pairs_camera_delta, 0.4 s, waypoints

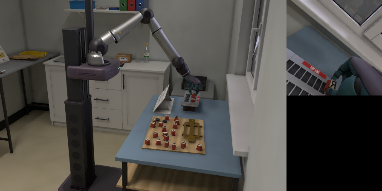R 332 -14 1936, -1 94 34, 97 9 -22, 7, tips 15 31 124, 16 62 126, 7 44 64, -10 42 57, -21 41 52. Base. Camera 750, 1 -94 -34

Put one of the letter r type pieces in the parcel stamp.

position x=+2 y=+19 z=+7 rotation rx=+0.0 ry=+0.1 rz=+0.0 grip=-7 thumb thumb_x=+0 thumb_y=+5 thumb_z=-1 index index_x=+0 index_y=-5 index_z=-1 middle middle_x=+0 middle_y=+0 middle_z=+5 ring ring_x=+0 ring_y=-2 ring_z=+5 little little_x=+0 little_y=-2 little_z=+4 | base forward=+0 left=+0 turn_left=+0.0
